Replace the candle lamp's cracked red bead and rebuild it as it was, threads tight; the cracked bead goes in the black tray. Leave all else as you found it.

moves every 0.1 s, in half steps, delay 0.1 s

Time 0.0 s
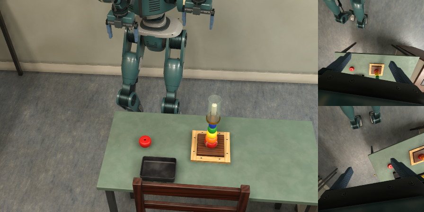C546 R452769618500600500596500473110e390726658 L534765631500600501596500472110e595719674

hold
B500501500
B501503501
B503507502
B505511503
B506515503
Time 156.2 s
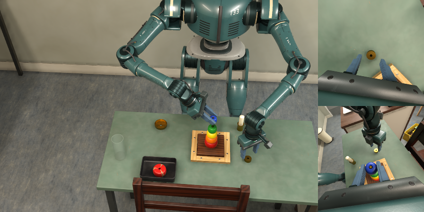C546 R549818538571568482475500403031e456781601 L586857522501600500410500456053e636780573

hold
hold
hold
R500514500 L500518500
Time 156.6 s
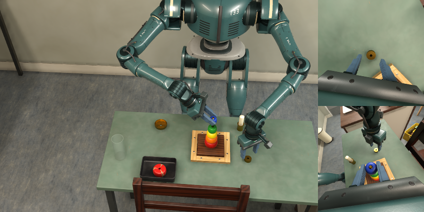C546 R549818538571568482475500403031e456781601 L586857522501600500410500456053e636780573

R500530500 L500536500
R500532500 L500542500
R500524500 L500534498
R500512500 L500522500
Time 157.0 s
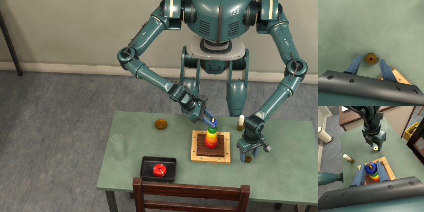C546 R549824538571568482475500403031e457783601 L586864522501600500410500456053e634783573

R500504500
hold
hold
R500504500500500500531 L500500500500500500471
hold
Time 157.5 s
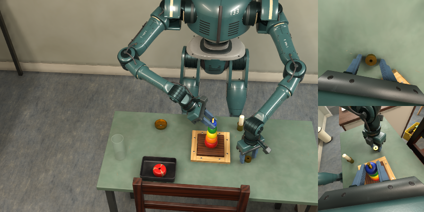C546 R549824538571568482475500403031e457784601 L586865522501600500410500456053e633784574

hold
hold
hold
hold
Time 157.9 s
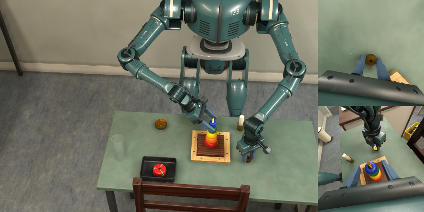C546 R549825538571568482475500403062e457784601 L586865522501600500410500456031e633784574

R488494503 L500488500
R471484507 L500470500500496500490
R447472514500502502500e461476526 L498442500500492500500
R430466522500504504500e450466536 L492418503500490502500
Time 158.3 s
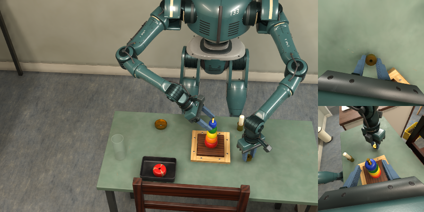C546 R543822539571568481475500403062e453782604 L586859522501600500411500454031e635781573

R413472534503512512500e439462551 L489400505500488500500
R401486551509528523500 L483392510500486500500
R394502564514542533500 L475388513500484500500
R393514570520548536500 L468392518500484500500
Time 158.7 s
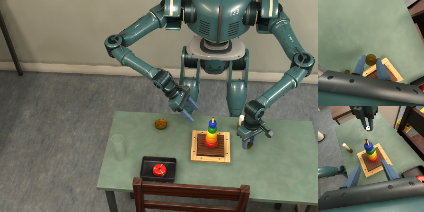C546 R522818549555579473457500410062e439773617 L582837523500600499416500445031e639771572

R395532570524552538500 L456398523502484500500
R401550567528554537500 L443406528502484500500
R410568562534556534500 L429418534500482500500
R422586559538556532500 L420430539500482500500
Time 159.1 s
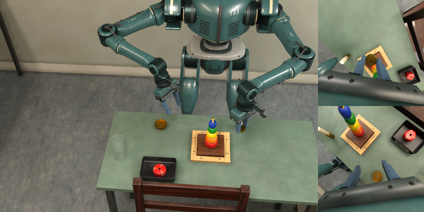C546 R502828564522595476426501433062e434769627 L571817529500600499424500435031e634762570

R435602551539552528500 L410448544500482500500
R452606540537546522500e519528472 L405466547500484500500
R471596525528536515500e521530472 L407482547500486500500
R485574514515520508500e516524480 L418494539500488502500
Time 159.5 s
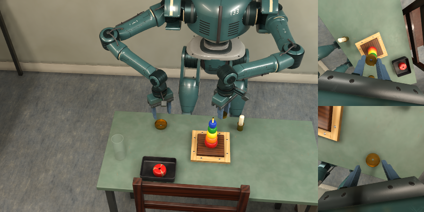C546 R491847572503600496408501460062e436773624 L554809538501600499431500427031e624758568

R495546507 L441508529500490502500
R500518502 L468524516
R500504500500500500500 L487526506500498500500
L496516502
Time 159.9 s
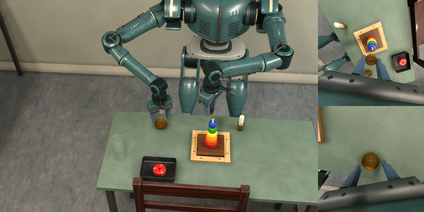C546 R490855573500600500406500465062e438777622 L543811543500600500436500423031e613759568

hold
hold
hold
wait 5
L511500491
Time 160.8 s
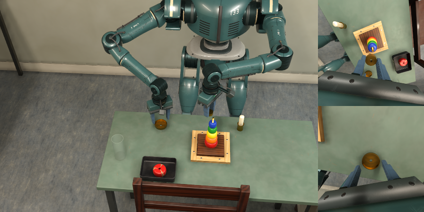C546 R490855573500600500406500465062e438777622 L542812543500600500436500423031e613760568

L522504481
L522510481
L513514489500498500500
L505512493500486500500
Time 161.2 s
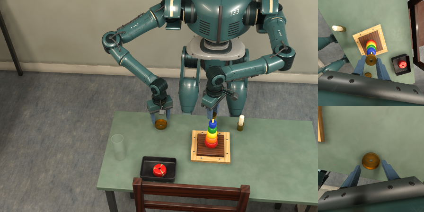C546 R490855573500600500406500465062e438777622 L546814540500600500436500423031e616761568

L502506498500472500500
L500504500500456500500
L500504500500446500500
L500504500500442500500
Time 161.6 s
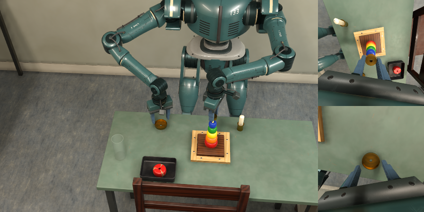C546 R490855573500600500406500465062e438777622 L547815540500600500461500408031e616761568

L500502500500442500500
L500502500500450500500
L500502500498462500500
L500500500498478500500
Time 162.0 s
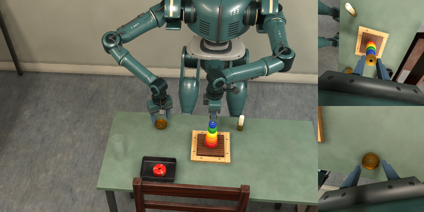C546 R490855573500600500406500465062e438777622 L546816540501600500497500400031e615762568

L500500500500492500500
hold
hold
L500508502
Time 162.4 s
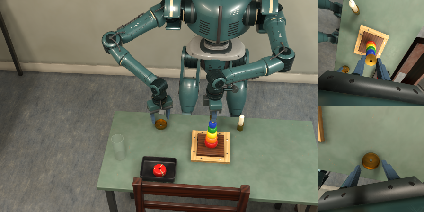C546 R490855573500600500406500465062e438777622 L547816539501600500501500400031e615762568

L500516502
L500522500
L500520500500508500500
L500512500500546500500
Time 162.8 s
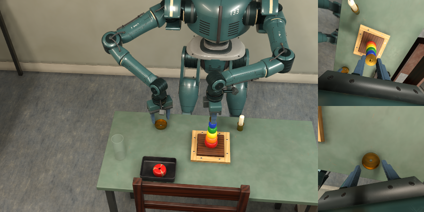C546 R490855573500600500406500465062e438777622 L546820540501600500500500400031e616763568

L500504500500586500500
L500502500500606500500
L500502500500610500500
L500502500500612500500
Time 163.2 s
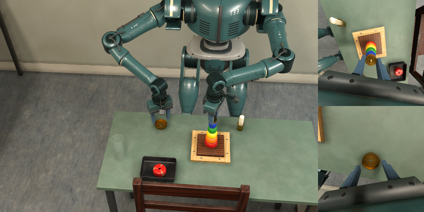C546 R490855573500600500406500465062e438777622 L547820540500600499434500424031e616764568

L500502500502612498500
L500502500502610498500
L500502498500610498500
L500502498500612500500
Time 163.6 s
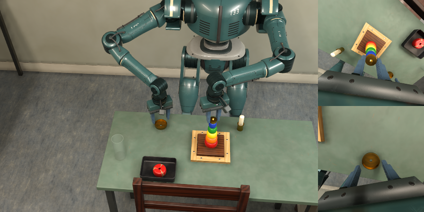C546 R490855573500600500406500465062e438777622 L547820540500600500401500486031e616763568

L500502498500612498500
L498502498500610498500
L498502498500610498500
L498502498500612498500
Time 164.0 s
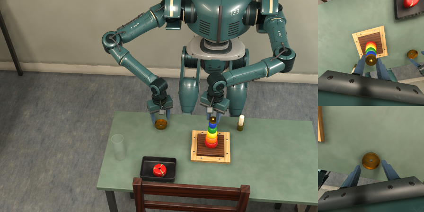C546 R490855573500600500406500465062e438777622 L547820540499600500429500570031e616763568

L498502500500612498500
L498502500500612498500
L498502500500610500500
L498502500500610500500
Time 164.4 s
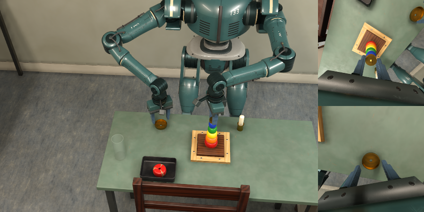C546 R490855573500600500406500465062e438777622 L547820540499600500502500600031e616762568

L498502500500610500500
L498502500502612498500
L498502500502612498500
R500500500 L498502500500612500500
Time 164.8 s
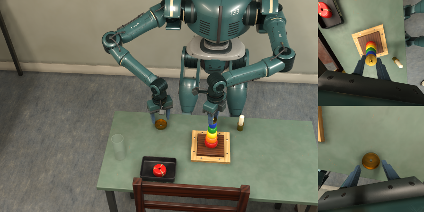C546 R490855573500600500406500465062e438777622 L547821540500600500574500567031e616762568

L498502500502612500500
L498502500502610500500
L498502502502610500500
L498502502500612498500
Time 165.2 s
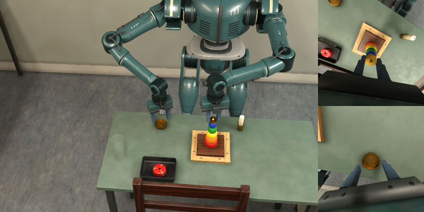C546 R490855573500600500406500465062e438777622 L547821540500600500600500492031e616762568

L498502502500612498500
L500502500502610498500
L500502500502602498500
L500502500500566498500
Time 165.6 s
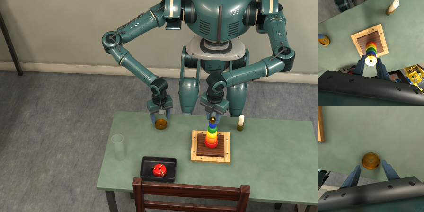C546 R490855573500600500406500465062e438777622 L547821540500600500571500429031e616762568

L500502500500526500500
hold
hold
L500502500500454500510
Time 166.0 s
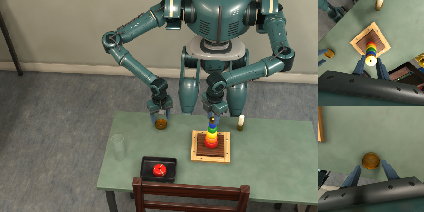C546 R490855573500600500406500465062e438777622 L547821540500600500555500417031e616762568

L500502500500406500500
L500502500500388500500
L500500500498386500500
L500498500498386500500
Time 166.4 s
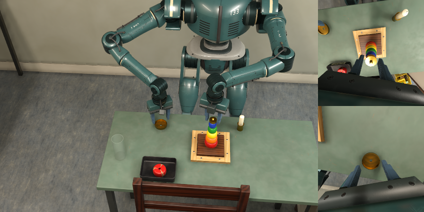C546 R490855573500600500406500465062e438777622 L547821540500600500597500476041e616762568

L500498500500386500500
L500500500500386502500
L498500500498386502500
L500500500498386500500
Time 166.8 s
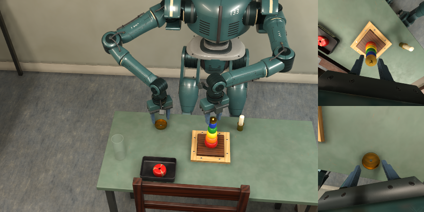C546 R490855573500600500406500465062e438777622 L547821540500600500588500547041e616762568

L500500500500386500500
L500500500500386502500
L500500500500388502500
L500500500498386500500
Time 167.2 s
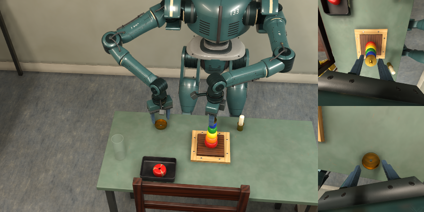C546 R490855573500600500406500465062e438777622 L546821540499600500524500597041e616763568

L500500500498386500500
L500500500500388500500
L500500498500388500500e498492500
L500500500500386500500
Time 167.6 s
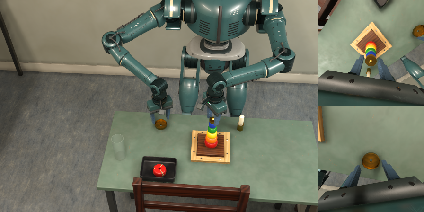C546 R490855573500600500406500465062e438777622 L547821540500600500444500583041e616763568

L500500500498386500500
L500500500498386502500
L500502500500386502500
L500500500500386500500
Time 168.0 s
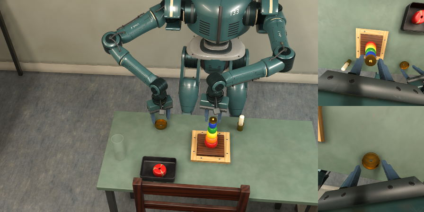C546 R490855573500600500406500465062e438777622 L546821540500600500400500504041e616762568

L500500500500386500500
L500498500498386500500
L502500500498386500500
L500500500500386500500
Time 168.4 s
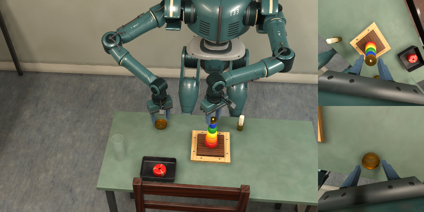C546 R490855573500600500406500465062e438777622 L547821540500600499423500436041e616763568

L500500500500394502500
L500500500500432502500
L500500500500474500500
hold
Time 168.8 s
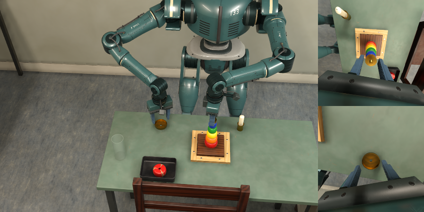C546 R490855573500600500406500465062e438777622 L547821540500600500474500403041e616763568

hold
L500500500500548500483
L500500500500594500500
L500500500500612500500
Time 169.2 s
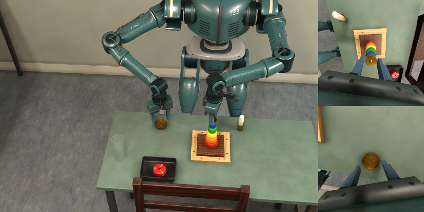C546 R490855573500600500406500465062e438777622 L546821540500600500444500417031e616763568

L500500498500614500500
L500500498500614500500
L500500498500614498500
L500500498500614498490
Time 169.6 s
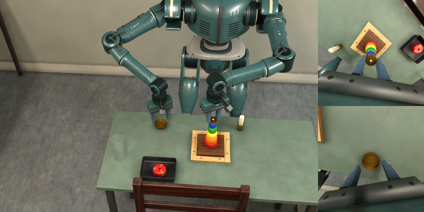C546 R490855573500600500406500465062e438777622 L547821540500600500401500486031e616763568

L500500498500614498500
L500500500500614498500
L498502500500614498500
L498502500500614498500
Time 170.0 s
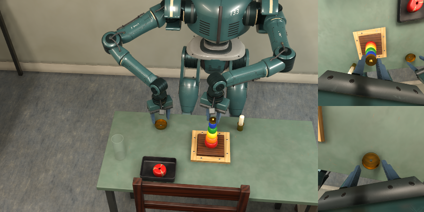C546 R490855573500600500406500465062e438777622 L547821540499600499416500555031e616762568

L498502500500614498500
L498502500500614498500
L498502500500614498500
L498500500500616498500
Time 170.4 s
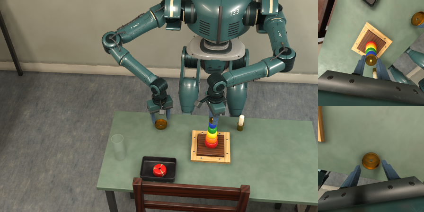C546 R490855573500600500406500465062e438777622 L547821539499600500495500600031e616762568

L496500500500614498500
L496500502500614500500
L498502502502614500500
L498502502502614500500
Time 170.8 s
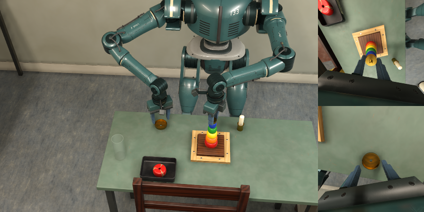C546 R490855573500600500406500465062e438777622 L547821539499600500571500571031e616762568

L498500502500614498500
L498500502500614498500
L498500502502616498500
L498500504502616498500
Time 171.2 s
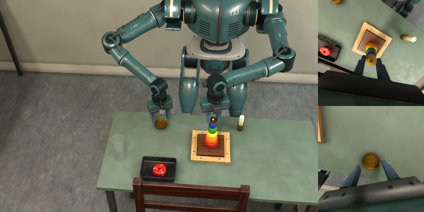C546 R490855573500600500406500465062e438777622 L547821539499600500600501505031e616762568

L498500504502614498500
L498500502502614498500
L498500502500606498500
L500500502500568498500
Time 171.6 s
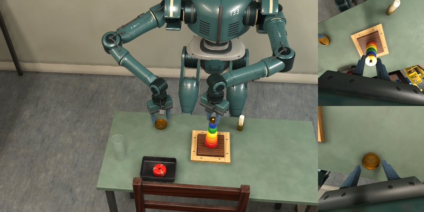C546 R490855573500600500406500465062e438777622 L547821539500600500565500424031e616762568

L500500502500526498500
hold
hold
L500500502500454498510
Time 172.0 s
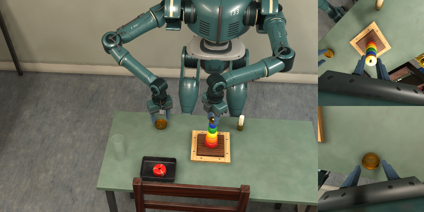C546 R490855573500600500406500465062e438777622 L547821539500600500555500417031e616762568

L500500502500406500500
L500500500498386500500
L500502498498386500500
L500500500500386500500
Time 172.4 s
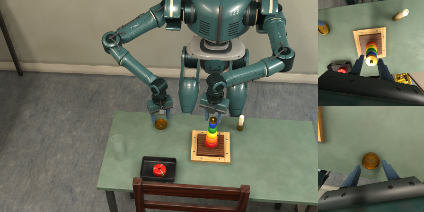C546 R490855573500600500406500465062e438777622 L547821540500600500594500466041e616762568

L500500500500386500500
L500500500500386500500
L500500500500386500500
L500500500500386502500
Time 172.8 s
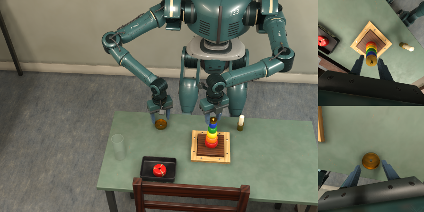C546 R490855573500600500406500465062e438777622 L546821540500600501583500556041e615762568

L500500500498386502500
L500500500498386500500
L500500500500386500500
L500500500500388500500
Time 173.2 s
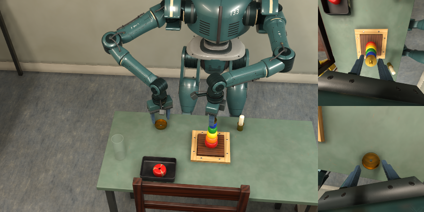C546 R490855573500600500406500465062e438777622 L546821540500600500514500599041e616763568

L500500500498386500500
L500500500498386500500
L500500500500386502500
L500500500500386502500
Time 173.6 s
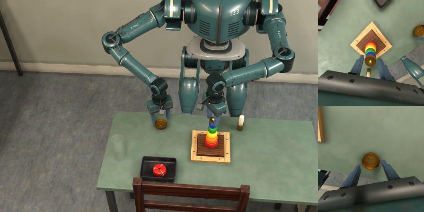C546 R490855573500600500406500465062e438777622 L546821540500600500436500577041e616763568

L500500500498386500500
L500500500498386500500
L500500500500386500500
L502500500500386500500
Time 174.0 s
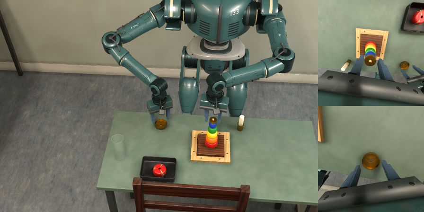C546 R490855573500600500406500465062e438777622 L547821540500600499400500503041e616763568

L500500500500388500500
L500500500500386502500
L500500500498386502500
L500500500498386500500e500492500
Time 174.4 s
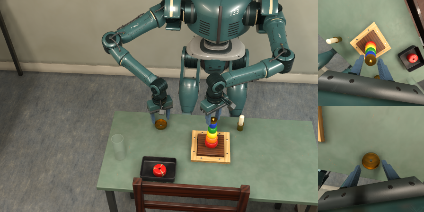C546 R490855573500600500406500465062e438777622 L547821540500600500423500436041e616764568

L500500500500394500500
L500500500500432500500
L500500500500474500500
hold
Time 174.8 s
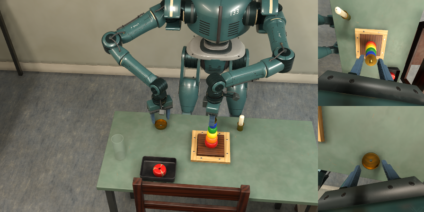C546 R490855573500600500406500465062e438777622 L547821540501600500474500403041e616763568

hold
L500500500500548500484
L500500500500594500500
L500500500502612500500
